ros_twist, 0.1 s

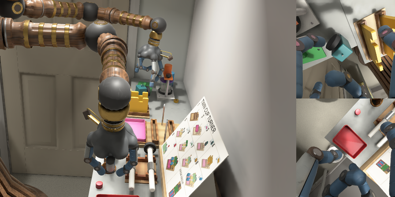R 603 -542 204, 0 21 -98, 100 -1 0, 30, tips 0 -25 179, 109 0 179, 0 25 179, 26 0 113. L 727 335 148, -17 -8 -98, 35 -94 2, 192, tips 0 104 179, 73 0 179, 0 -107 179, 26 0 114. Base. Camera 627 -1335 826, 7 90 -43, 100 -3 9

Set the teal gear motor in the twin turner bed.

right_twist: {linear: {x: 0.000, y: 0.000, z: 0.000}, angular: {x: 0.00, y: 0.00, z: 0.00}}
right_gripper: {position: 0.030}
right_thumb: {thumb_x: 0.000, thumb_y: 0.000, thumb_z: 0.000}
right_index: {index_x: 0.000, index_y: 0.000, index_z: 0.000}
right_middle: {middle_x: 0.000, middle_y: 0.000, middle_z: 0.000}
right_ring: {ring_x: 0.000, ring_y: 0.000, ring_z: 0.000}
left_twist: {linear: {x: 0.000, y: 0.020, z: 0.000}, angular: {x: 0.00, y: 0.00, z: 0.00}}
left_gripper: {position: 0.192}
left_thumb: {thumb_x: 0.000, thumb_y: 0.000, thumb_z: 0.000}
left_index: {index_x: 0.000, index_y: 0.000, index_z: 0.000}
left_middle: {middle_x: 0.000, middle_y: 0.000, middle_z: 0.000}
left_ring: {ring_x: 0.000, ring_y: 0.000, ring_z: 0.000}
cmd_vel: {linear: {x: 0.000, y: 0.000}, angular: {z: 0.00}}
